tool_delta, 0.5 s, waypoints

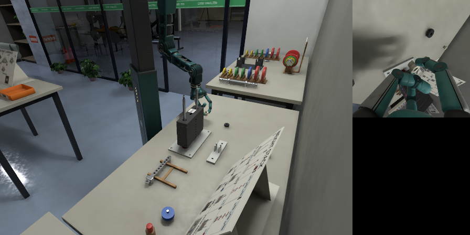R 143 560 988, 32 73 -60, 34 -68 -65, 33, tips 0 30 106, 17 10 153, -21 12 156. Base. Camera 636, -2 51 86, 100 4 0

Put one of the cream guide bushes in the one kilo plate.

R479629474501453547485t500500500i486491493m514492494
